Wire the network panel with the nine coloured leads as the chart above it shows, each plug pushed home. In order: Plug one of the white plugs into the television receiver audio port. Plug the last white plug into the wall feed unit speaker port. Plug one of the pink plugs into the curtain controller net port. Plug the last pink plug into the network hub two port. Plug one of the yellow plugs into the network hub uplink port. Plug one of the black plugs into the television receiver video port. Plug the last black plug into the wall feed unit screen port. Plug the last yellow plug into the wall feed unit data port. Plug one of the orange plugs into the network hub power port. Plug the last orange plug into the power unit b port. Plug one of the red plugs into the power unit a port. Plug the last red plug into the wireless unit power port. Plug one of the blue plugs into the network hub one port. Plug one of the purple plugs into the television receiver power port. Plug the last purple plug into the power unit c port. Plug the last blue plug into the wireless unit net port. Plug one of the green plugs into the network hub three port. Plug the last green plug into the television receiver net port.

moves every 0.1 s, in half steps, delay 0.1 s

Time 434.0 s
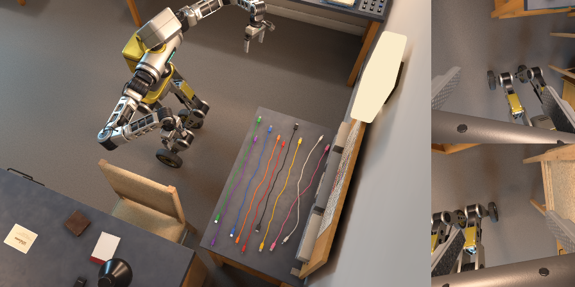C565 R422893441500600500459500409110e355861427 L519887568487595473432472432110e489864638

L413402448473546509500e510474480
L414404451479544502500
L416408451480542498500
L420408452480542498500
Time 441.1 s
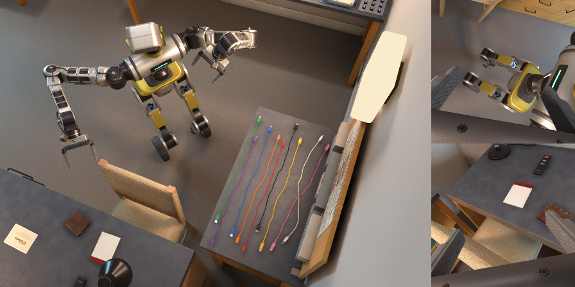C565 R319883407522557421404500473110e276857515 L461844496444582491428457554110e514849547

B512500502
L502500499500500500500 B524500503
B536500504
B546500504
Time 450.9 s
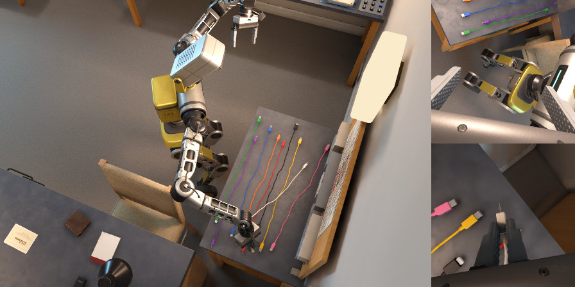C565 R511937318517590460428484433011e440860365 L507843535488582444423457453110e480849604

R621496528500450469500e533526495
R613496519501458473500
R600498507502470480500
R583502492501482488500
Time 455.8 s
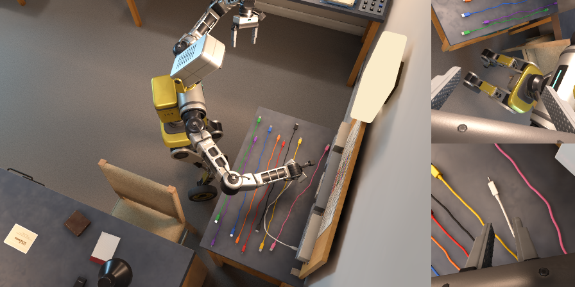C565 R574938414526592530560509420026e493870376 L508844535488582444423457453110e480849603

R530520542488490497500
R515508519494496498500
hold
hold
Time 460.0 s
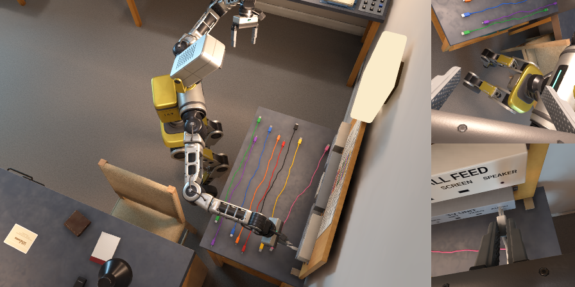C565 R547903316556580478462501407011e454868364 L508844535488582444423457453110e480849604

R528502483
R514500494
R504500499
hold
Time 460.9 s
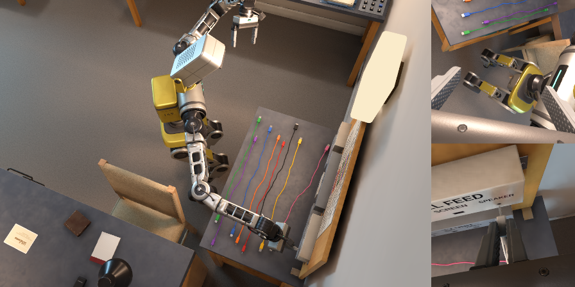C565 R552903313556580477462500408011e461867364 L508843535488582444423457453110e480849603

R521500493
R521500491
R526500491
R526500491
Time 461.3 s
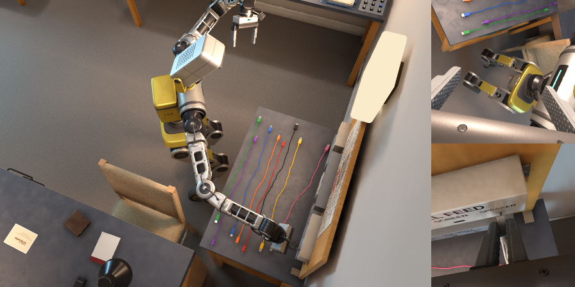C565 R555903312555581478462500408011e465867365 L507843535488582444423457453110e480849603

R523500492
hold
hold
R509500496
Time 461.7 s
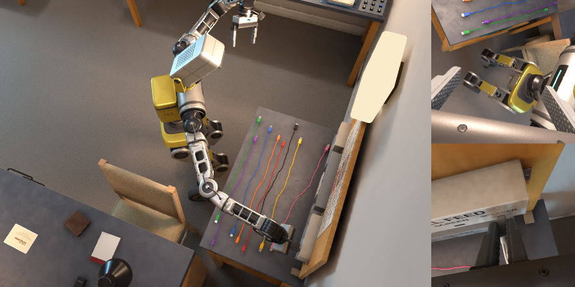C565 R556903312554581478461501408011e468866366 L507843535489582444423457453110e480849604

R504500499497500495512
R504500499
hold
R500500500
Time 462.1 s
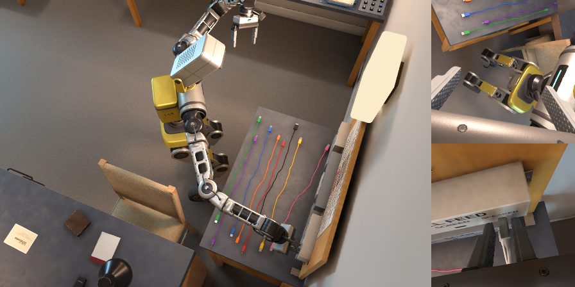C565 R557903312555580477462500408023e467867365 L508843535488582444423457453110e480849603

R498498501
R491488504
R483474510500500500529
R473462528502498499500
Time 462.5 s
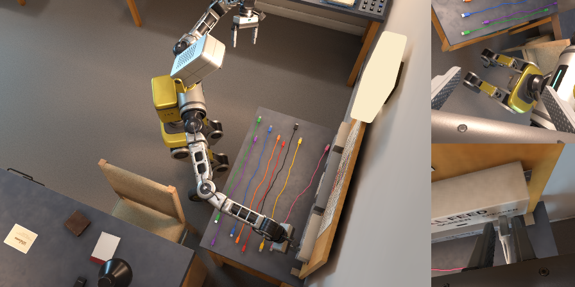C565 R555901313556580477462500408023e466867365 L508844535488582444423457453110e480849603

R471458552505496497500
R480470584510494494500
R493488612514490494500e451512498
R503502630517488492500e461516499
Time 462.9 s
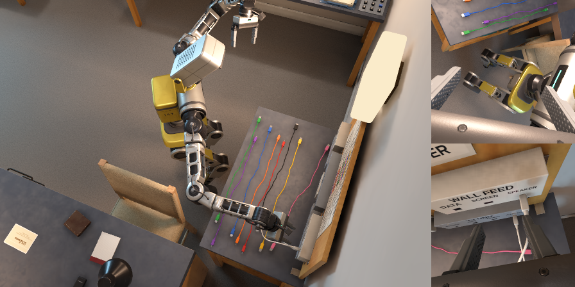C565 R550894327559579483465506407052e455868364 L507843535488582444423457453110e480849603

R512512634519486493500
R523532625516484496500
R534554614513484499500
R543568606510484501500
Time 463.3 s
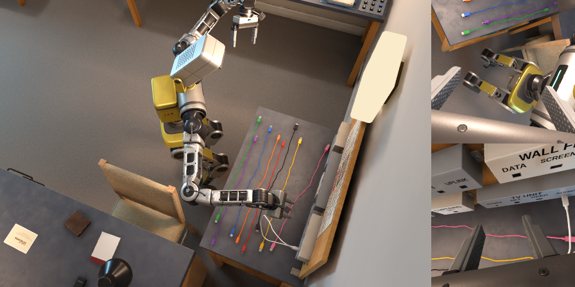C565 R554899354563577498475518405052e449870364 L507843535488582444423457453110e480849603

R546572600508482500500
R548574597506482500500
R549572597504482501500
R553564600501480504500
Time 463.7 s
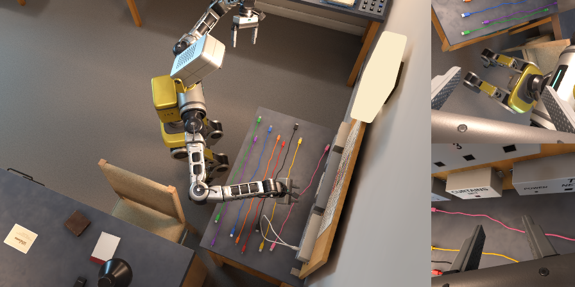C565 R565915376562578510487523403052e457869364 L507843535488582444423457453110e480849603

R556554603496480505500
R559546606492478506500
R561542607488476507500e605494540 Le500498500
R565542610486476506500
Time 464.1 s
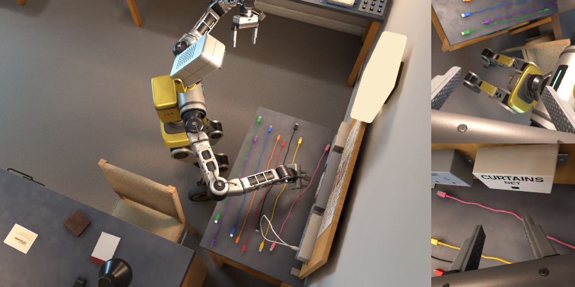C565 R578927400556581517503519402052e476868368 L507843535488582444423457453110e480849603

R568540613484476506500
R564546614486476506500
R563540609486476504500
R560538602486478504500
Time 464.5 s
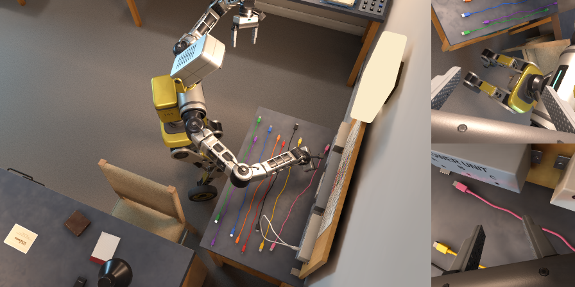C565 R594937427548586517523507403052e505870388 L508844535488582444423457453110e480849604

R554536594487480503500e570516597
R540528572491486502500
R527516545494490500500
R513508520
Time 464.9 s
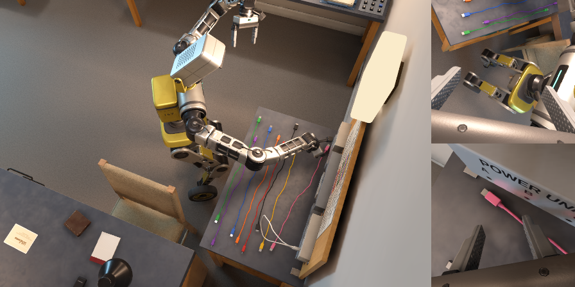C565 R604943443544588516534500406052e517874405 L508844535488582444423457453110e480849604

hold
hold
hold
hold
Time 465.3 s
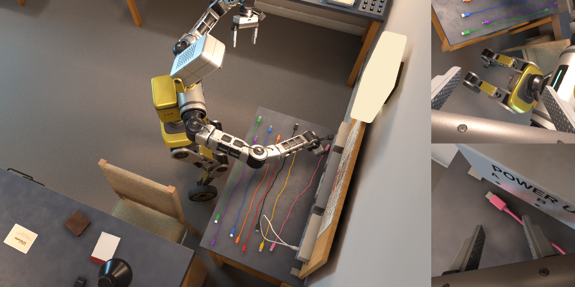C565 R604944444544588516534500406052e518874406 L508843535488582444423457453110e480849604

hold
R501498498
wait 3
R514504510502502492506
R529508521505502481500
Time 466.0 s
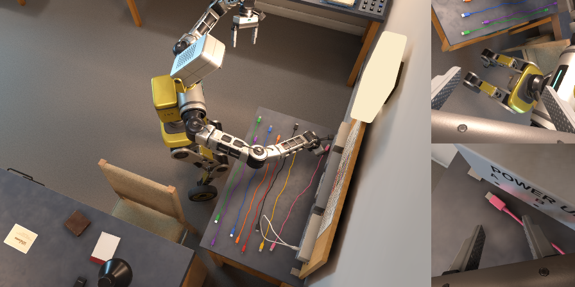C565 R605943444545588516534500406054e518874406 L508843535488582444423457453110e480849604

R536520527511504468500
R537532525514504458500
R527542516513502462500
R515542506512500472500
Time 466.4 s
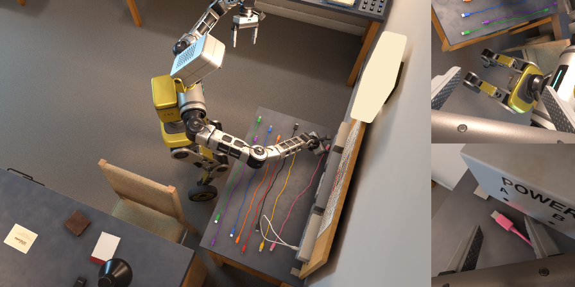C565 R612948448563575520531499405058e518879407 L507843535488582444423457453110e480849604

R508532500506500485500
R507518498502500494500e502510509
hold
R502502501500500500460
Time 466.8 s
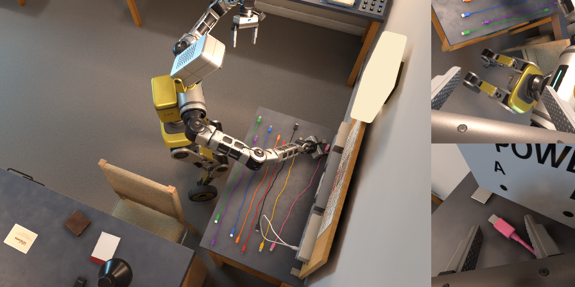C565 R614955449572565524531500405058e517885409 L508844535488582444423457453110e480849604

R500500500500500500460
R500500500500500500460
R500500500500500500474
hold
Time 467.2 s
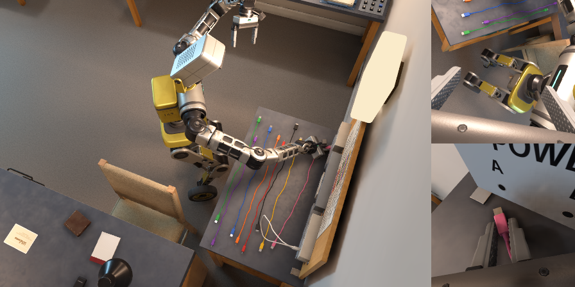C565 R614955449573565524531500405016e517885409 L507843535488582444423457453110e480849603

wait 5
R498502499
hold
hold
R493492502
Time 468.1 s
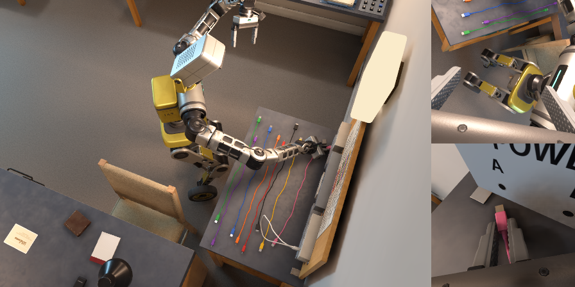C565 R614955449573564524532500405014e517886409 L507843535488582444423457453110e480849603

R485480502501502502500
R469468493502508507500
R448462479501516511500
R423464455504528516500
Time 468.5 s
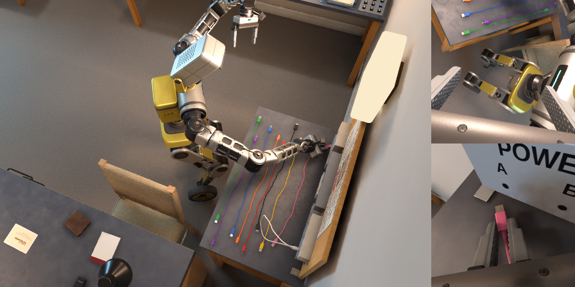C565 R609950448571567521527501404014e513882400 L508844535488582444423457453110e480849603

R405470438508538523500
R397474429511542526500e446466427
R396476427512542524500
R408478422508540515500
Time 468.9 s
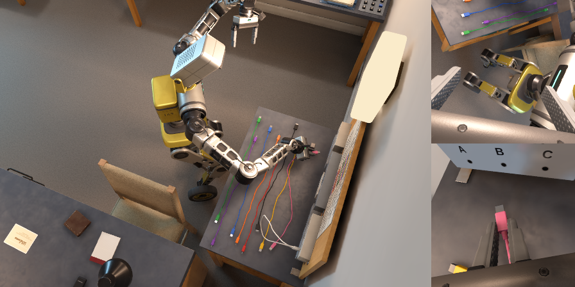C565 R591944437565575509503509400014e504878387 L508843535488582444423457453110e480849604

R426482417503538505500
R447486400488536490500
R467488389477534479500
R496490397475526476500
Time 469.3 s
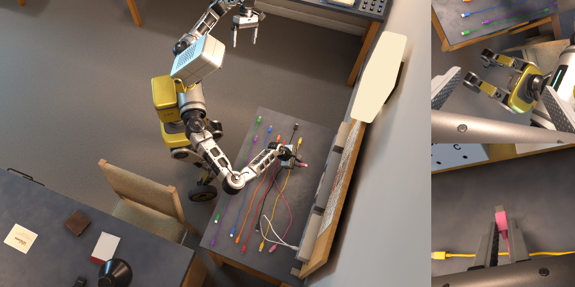C565 R574939418563577490474509404014e490875375 L508843535488582444423457453110e480849604

R520492416480516482500
R538494440488508490500
R544496461
R538496477e516496509
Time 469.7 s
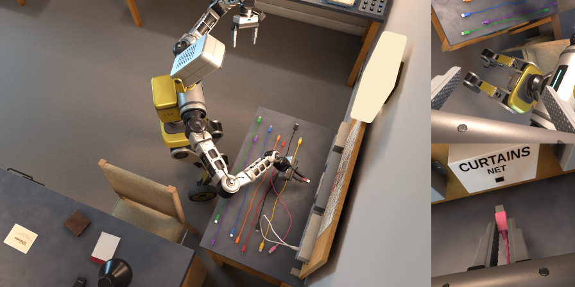C565 R578937398570565471461500408014e487875374 L508843535488582444423457453110e480849604

R525498486e511492505
R512498493
R502500499
hold
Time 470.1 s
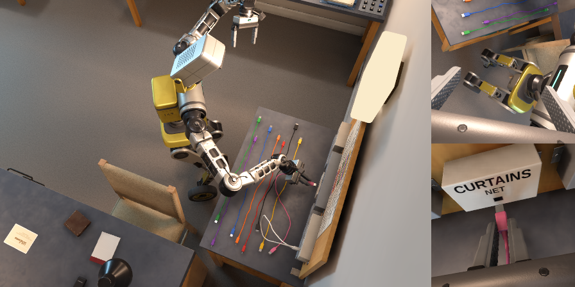C565 R583937396570565471461500408014e489874374 L508844535488582444423457453110e480849603

hold
R505500497
R508500494500502500500
R512500493
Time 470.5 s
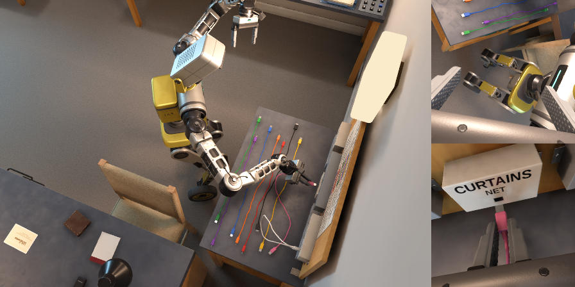C565 R583937395570565471461500408014e489875375 L507843535488582444423457453110e480849603

R517498492
R521500493
R521500491
R522500489
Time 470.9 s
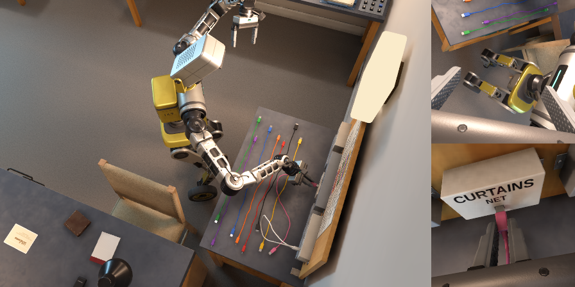C565 R586936394570565470461500408014e491875376 L507843535488582444423457453110e480849603

R522500489
R522500489499500498500
hold
hold
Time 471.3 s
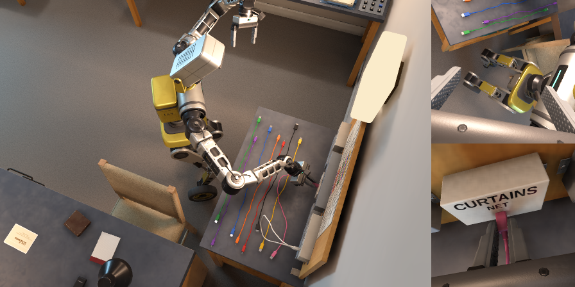C565 R588936393569566471461500408014e492875376 L507843535488582444423457453110e480849603

hold
hold
R508500494
R503500497499500498512
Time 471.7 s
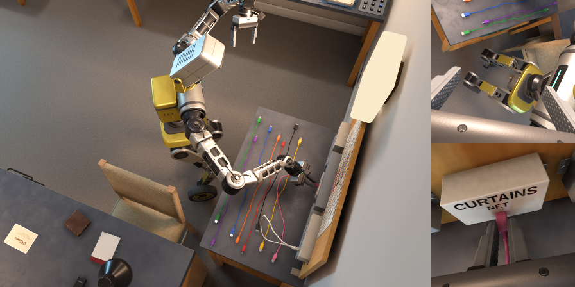C565 R588936393569566470461500408014e492875376 L507843535488582444423457453110e480849603

hold
R503502497499500498500
hold
R496498501
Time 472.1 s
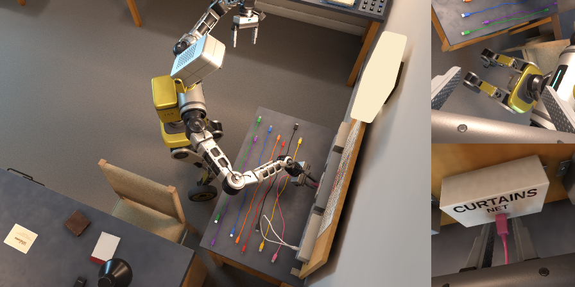C565 R589937393570565470461500408026e492875376 L508843535488582444423457453110e480849603

R488490505
R474478509500500500532
R449466513498500501500
R423460514493502504500
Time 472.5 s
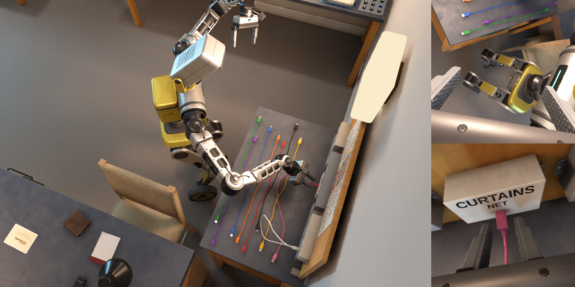C565 R586934394570565470461500408046e490874375 L508844535488582444423457453110e480849603

R400464507487502509500
R387474497484504512500
R384486476485510515500
R388496454489516516500
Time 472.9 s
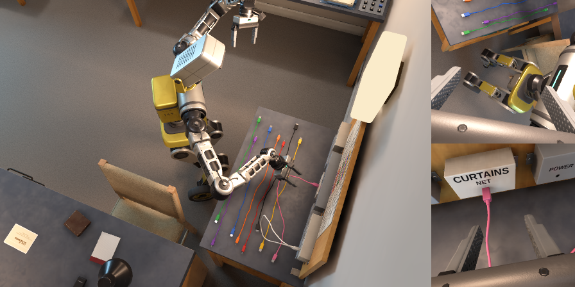C565 R565927396566566463460490409058e478871369 L508843535488582444423457453110e480849603

R394504433496522515500
R399510417502526515500
R400514412504526514500
R402514412504526514500e402484493
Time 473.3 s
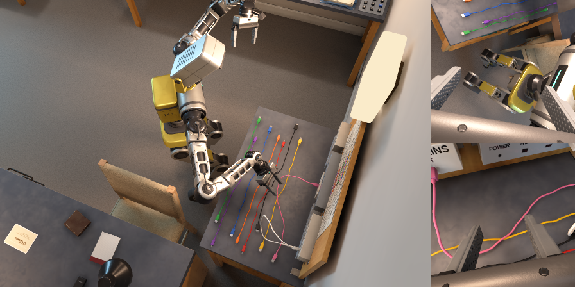C565 R542927382552571452448482416058e460867364 L508843535488582444423457453110e480849603

R404514413504526514500e406488502
R407516411506528514500e413484507
R416522408511530513500e430486511
R432532404516536509500e454488510
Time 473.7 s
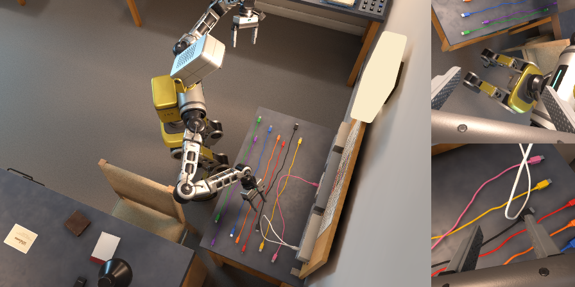C565 R520930363534578447435479427058e439864365 L508843535488582444423457453110e480849604

R452546397524542505500e480502505
R470556392529546500500e502510499
R482558393531546494500e524514494
R493554398529542492500e536518491
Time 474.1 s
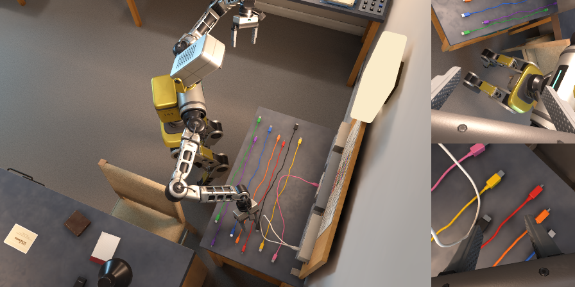C565 R508940340515588454416487448058e434864366 L507844535488582444423457453110e480849604

R519542418521530493500
R548526439512520495500
R575512461505510497500
R591502474
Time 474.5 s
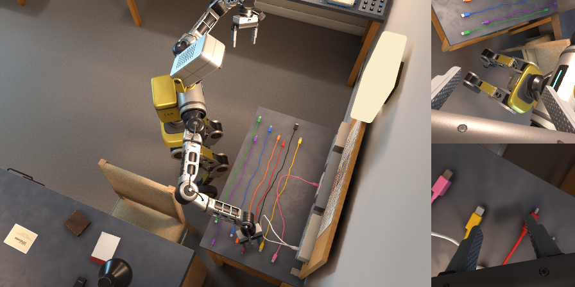C565 R512949322510594466405499469058e446867364 L507843535488582444423457453110e480849604

R596498477
R589500479
R566500486
R542500491
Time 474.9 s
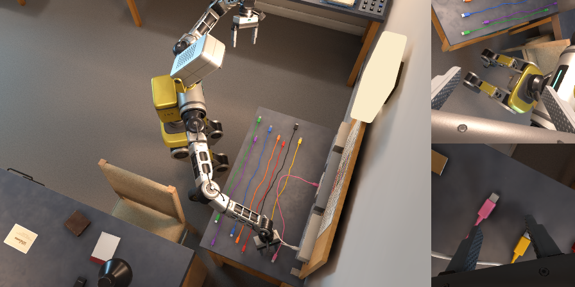C565 R531950316510594467405500470058e468870366 L508844535488582444423457453110e480849604

R520500495
hold
hold
hold
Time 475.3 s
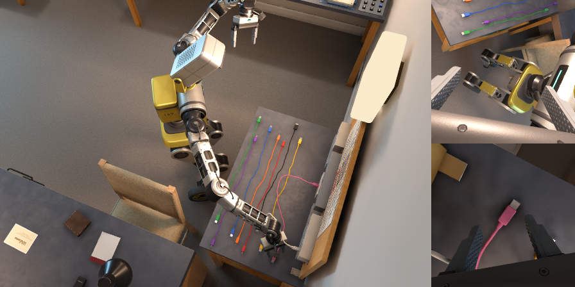C565 R537950315510594467405500470058e475871368 L508843535488582444423457453110e480849604

hold
hold
R498504493492508498500
R496510486483516495500
R497518482479518494500
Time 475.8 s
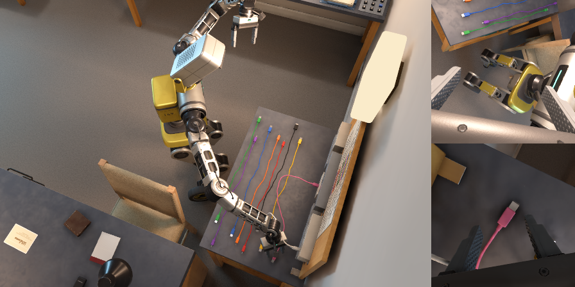C565 R537950314510592462403500474058e474871368 L507843535488582444423457453110e480849604

R496524484481518495500
R498522491488512497500
R501516496
hold
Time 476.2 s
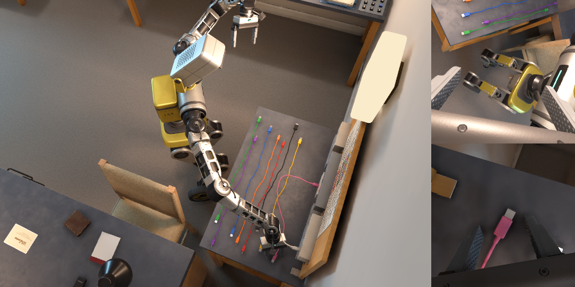C565 R536955311508587451401500484058e476872368 L508843535488582444423457453110e480849604

hold
hold
R500500500498500499460
R500502500498500499460
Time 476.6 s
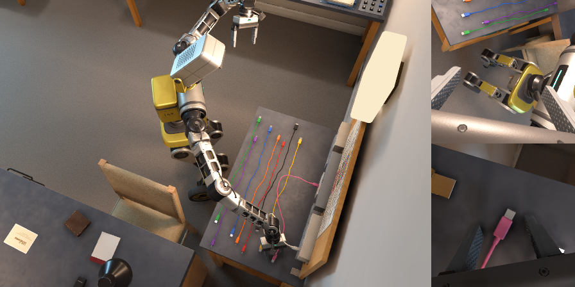C565 R536955311508587451401500484055e477873369 L508843535488582444423457453110e480849604

R500500500499500502460
hold
R500500500500500500500
hold
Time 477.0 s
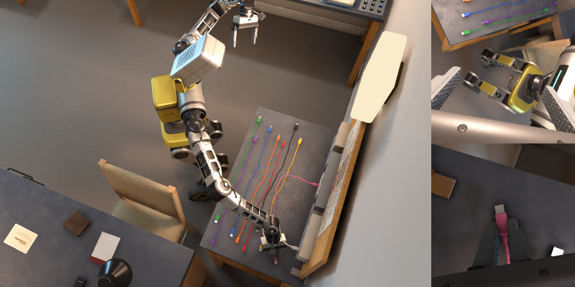C565 R536955311508587451401500484014e477873369 L508843535488582444423457453110e480849604

hold
hold
R495490503
R484478506502498501500
R458470515506490500500
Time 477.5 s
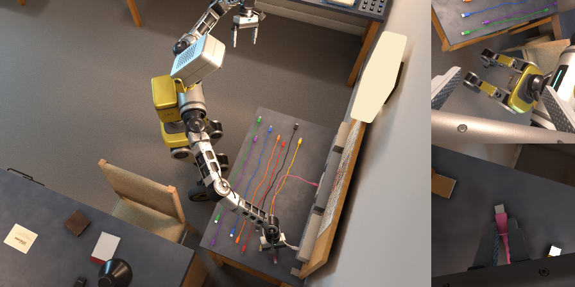C565 R535954311508587451401500484014e476872368 L508844535488582444423457453110e480849604

R434468527513482499500
R411474535518474501500e369488484
R399484542524464503500e362494494
R389492548528458504500e367496506
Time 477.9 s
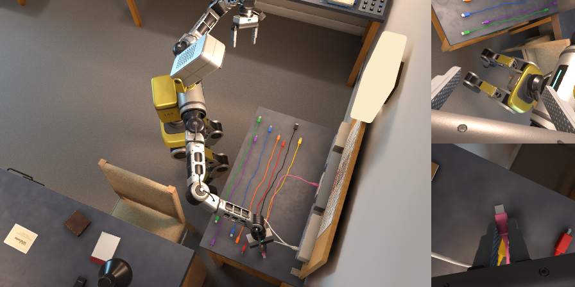C565 R519948318515591462405502469014e454868364 L508844535488582444423457453110e480849604

R389490554527458506500e381496516
R415484565523460507500
R451476580517464507500
R491470591511470505500
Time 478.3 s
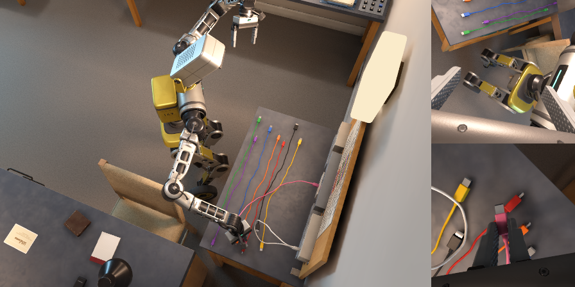C565 R499944333520597485421507440014e425866368 L507843535488582444423457453110e480849604

R521466602505474504500
R539462611503474503500
R545460614504474501500e512498495
R544458616504476501500e525504493
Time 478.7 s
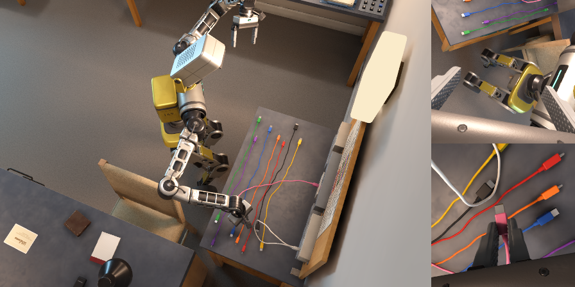C565 R504936354520598491432507427014e424864369 L508843535488582444423457453110e480849604

R546458617504476501500e539502488
R546458617501474502500e550504485
R547456613502476501500e565508485
R556458597501480498500
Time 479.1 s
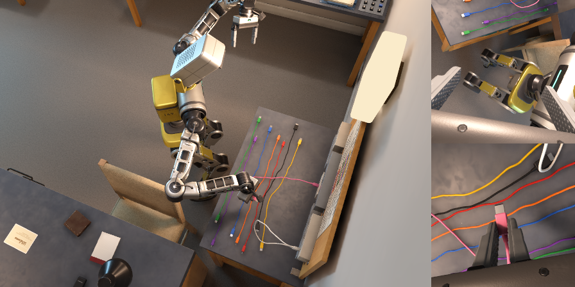C565 R515927379520598495447507416014e432864366 L508843535488582444423457453110e480849604

R570456576495482495500
R586456547493488490500
R600456522490494485500
R610454506486496482500
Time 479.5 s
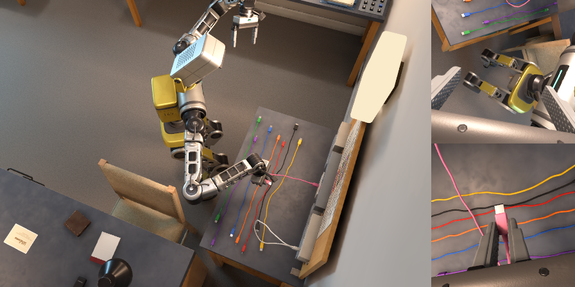C565 R532917393526596494457506410014e450866364 L508844535488582444423457453110e480849604

R618452502483496479500
R620454501483496479500
R616456500487496480500
R603466496490496485500
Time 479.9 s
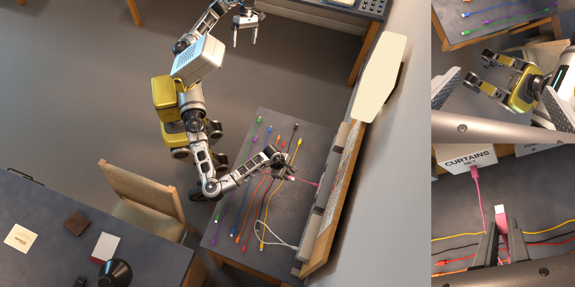C565 R557907393540590484460501408014e471866366 L508844535488582444423457453110e480849604

R588480490493498490500
R577492484496500493500
R568500482
R551502483
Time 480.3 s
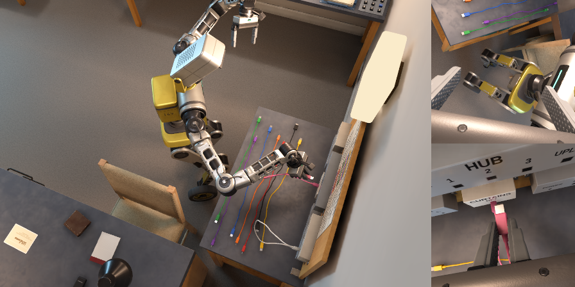C565 R576903391546587481461500408014e485867372 L508843535488582444423457453110e480849604

R532502488
R514500494
R503500497
hold
